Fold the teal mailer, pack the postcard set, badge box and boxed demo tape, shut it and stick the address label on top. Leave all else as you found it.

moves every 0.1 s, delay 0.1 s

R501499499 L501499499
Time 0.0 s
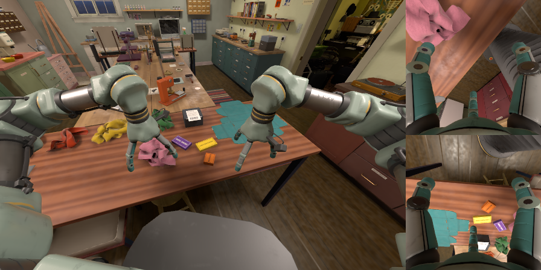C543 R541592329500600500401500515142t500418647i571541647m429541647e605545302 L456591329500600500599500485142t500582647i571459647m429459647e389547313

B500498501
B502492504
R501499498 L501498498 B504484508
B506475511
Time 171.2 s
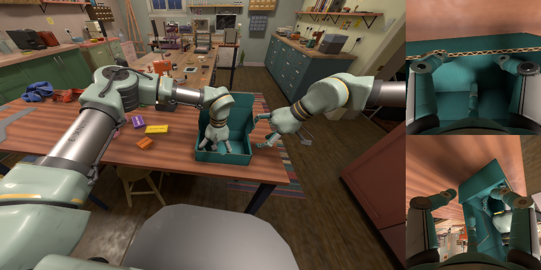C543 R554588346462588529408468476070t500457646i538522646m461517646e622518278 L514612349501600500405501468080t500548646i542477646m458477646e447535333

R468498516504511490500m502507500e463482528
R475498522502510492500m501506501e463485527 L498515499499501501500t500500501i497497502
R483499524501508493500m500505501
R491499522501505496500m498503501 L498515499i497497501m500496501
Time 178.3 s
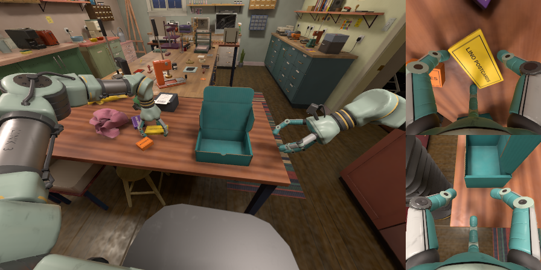C543 R571586334426567509544537582072t500457646i538522646m462522647e638544262 L441612382500600500494500600097t500556647i549472647m451472647e406536322

hold
hold
L499498498
hold
hold
L499499499
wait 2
Lt500493500i493505500m507504500
Lt500490500i490506500m510506500
Lt500491500i490506500m510506500
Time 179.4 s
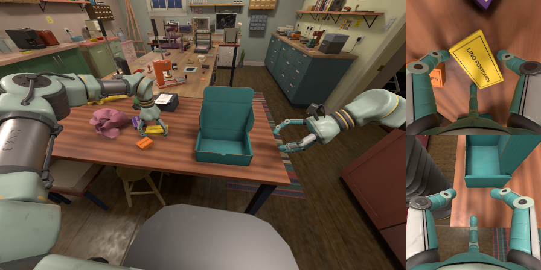C543 R571586334426567509544537582072t500457646i538522646m462522647e638544262 L440612382500600500494500600094t500555647i547472647m453473647e405536322

Lt500491500i491505500m509505500
Lt500501500i501500500m504503500
Li502500500m504503500
Lt500497499i497503499m502502499
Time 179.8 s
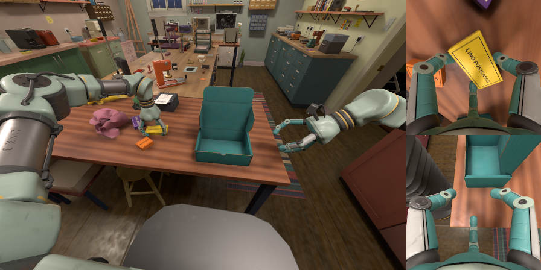C543 R571586334426567509544537582072t500457646i538522646m462522647e638544262 L441612382500600500494500600077t500549647i539477647m462477647e405536322

Lt500491499i490506498m508505498
Lt500487498i486508497m512508497
Lt500487498m512508497
Lt500486498i492508498m509509498
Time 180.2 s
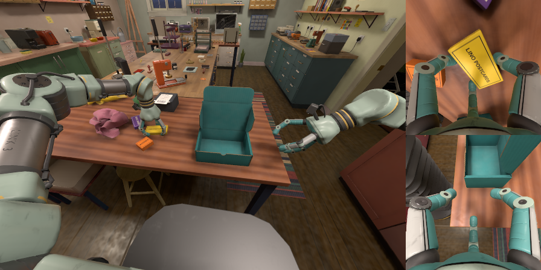C543 R571586334426567509544537582072t500457646i538522646m462522647e638544262 L441612382500600500494500600068t500548647i533478646m468479646e406536322

Li495509499m506509498
Lt500487498m505509498
Li496510499m504510498
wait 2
L499495499
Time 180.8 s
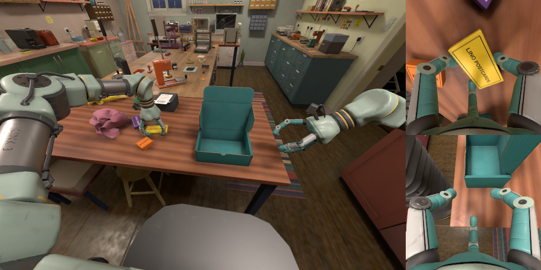C543 R571586334426567509544537582072t500457646i538522646m462522647e638544262 L440612382500600500494500600067t500548646i532479646m469479646e405536322

L499490499i497510498m503510498
L500475499
L500455499
L505440494500496500500i498510499m502510499
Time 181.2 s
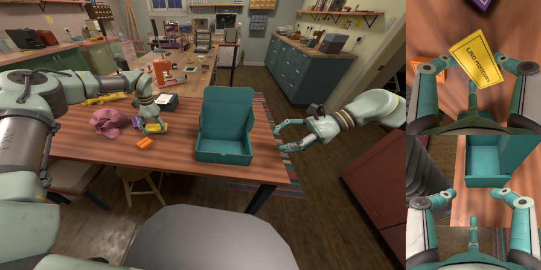C543 R571586334426567509544537582072t500457646i538522646m462522647e638544262 L440605382500600500494500600067t500548646i532480646m469480645e406532321

R500498498 L512435486500489500500e508462492
L524449473499479500500e504472492
L536469462500467500500e500486495
L545488453500459501500i499510498
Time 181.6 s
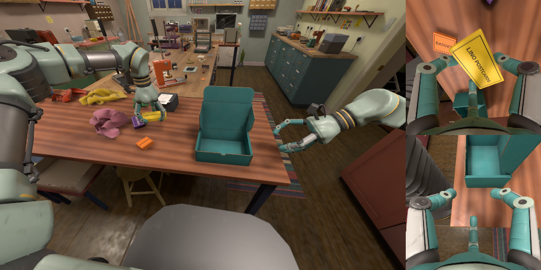C543 R571585334426567509544537582072t500457646i538522646m462522647e638544262 L446586376500600500477500597067t500549646i532480646m468480646e406522318

L549497450500455500500i492507497m508506497
L549500448500454500500
L550501448499454499500e511508509
L550501448499455500500i493507498m505508498e516520516
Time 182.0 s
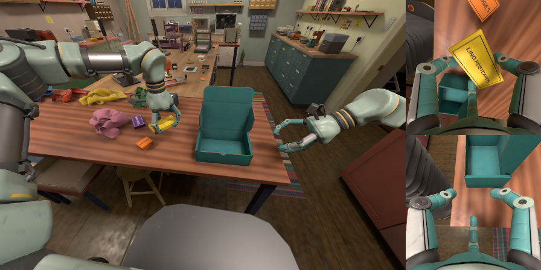C543 R571585334426567509544537582072t500457646i538522646m462522647e638544262 L464585358499600501428499570065t500548646i530479645m471479645e406520317

L554502451499457500500
L558502455500461500500
L564503463500470499500i495508498m504509499
L568504472500480499500
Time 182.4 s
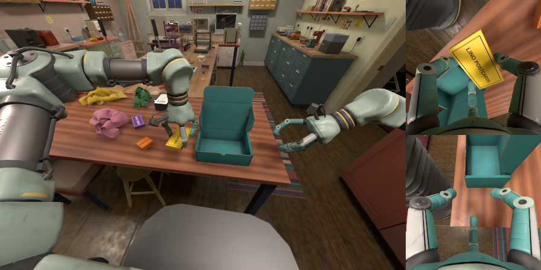C543 R571585334426567509544537582072t500457646i538522646m462522647e638544262 L485586341499600500403499525065t500548646i530479645m471479645e414525323

L570505481500490499500
L570506488i496509498
L564506501
L555506514
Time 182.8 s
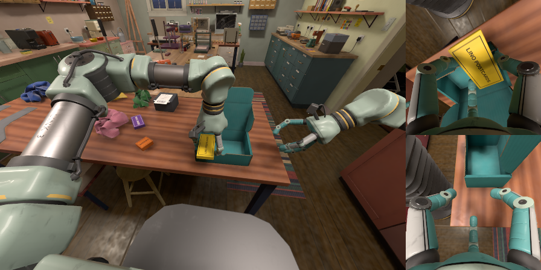C543 R571586334426567509544537582072t500457646i538522646m462522647e637544262 L513589335499600500401499512065t500548646i530479645m470479646e443528330

L538505530
L522506540
L508517536
L502532523i497509499m504509498
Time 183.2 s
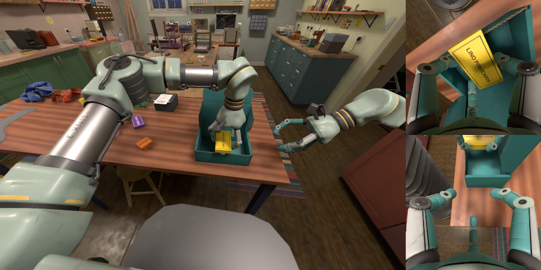C543 R571586334426567509544537582072t500457646i538522646m462522647e637544262 L524591346499600500401499512065t500548646i530479645m470479646e454529330

L500544509
L499547502
L499537499
L498524499
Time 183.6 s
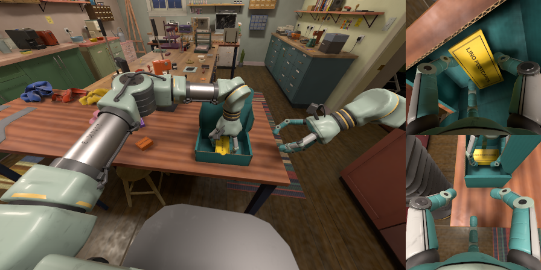C543 R571586334426567509544537582072t500457646i538522646m462522647e637544262 L525607349500600500401500513065t500548646i530479646m470479645e457539332

L499509499
L498503499500499500500i497510498m503510498
L499499499
hold
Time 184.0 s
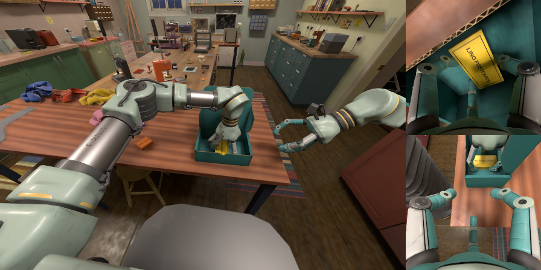C543 R571585334426567509544537582072t500457646i538522646m462522647e637544262 L525612350500600500401500512065t500548646i530480645m471480645e457543333

hold
Lt500489499i497506499m503505499
Lt500496500i499503500m501503500
Lt500501500i501500500m499500500
Lt500502500i502499500m498499500
Lt500503500i503499500m497499500
Lt500504500i504498500m496498500
Lt500506500i514494501m486494501
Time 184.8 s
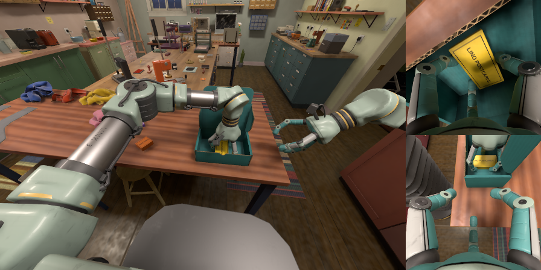C543 R571586334426567509544537582072t500457646i538522646m462522647e637544262 L525612350500600500401500512069t500551647i532479646m469478645e457543333

Lt500503500i516494501m483494501
Lt500499500i516494500m483495500
L499500499t500496500i511496500m487497500
Li507498499
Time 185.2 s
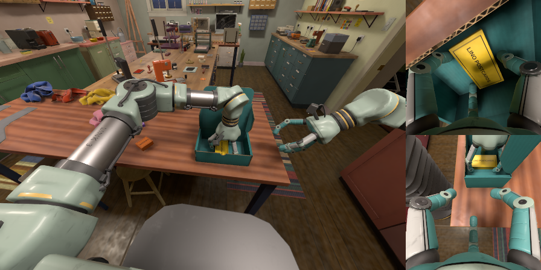C543 R571586334426567509544537582072t500457646i538522646m462522647e637544262 L525611350500600500401500512092t500556647i546473647m455473646e457543333

hold
Li501500500m498500500
L499498499i500501500m500501500
L498497499i498501500m501501500
L499493498i497502500m502501500
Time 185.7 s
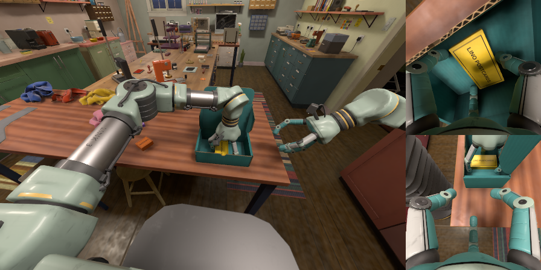C543 R571586334426567509544537582072t500457646i538522646m462522647e637544262 L525612350500600500401500512097t500552647i551472646m449472646e457543333

L499486497i496502501m503501501
L499467497i496501501m504501501
L498447496i497501500m504501500
L496439484m503501500
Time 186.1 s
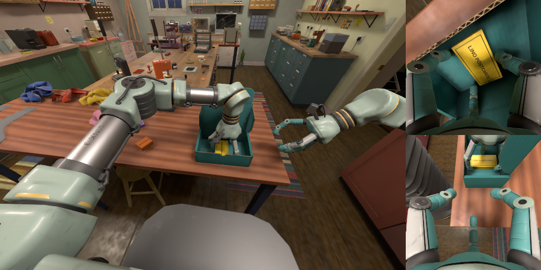C543 R571586334426567509544537582072t500457646i538522646m462522647e637544262 L525607349500600500401500512092t500552647i547474647m452473647e456540332

L491445469
L476465459
L458483459
L439496474
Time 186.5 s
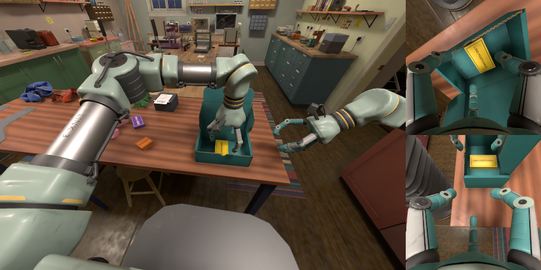C543 R571586334426567509544537582072t500457646i538522646m462522647e637544262 L521588340500600500401500512089t500552647i545474646m455474647e451527330

L427499493
L422500509500502501500
L422500517501505503500
L427498526503509505500
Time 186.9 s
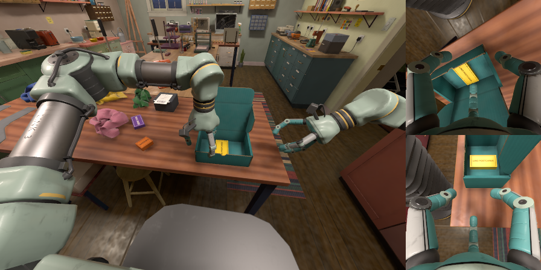C543 R571585334426567509544537582072t500457646i538522646m462522647e638544262 L494587337500600501401500513089t500552647i545474646m455474647e421526326

L432497535504513508500
L437496544506516510500
L440495549507518511500
L441495551507520511500
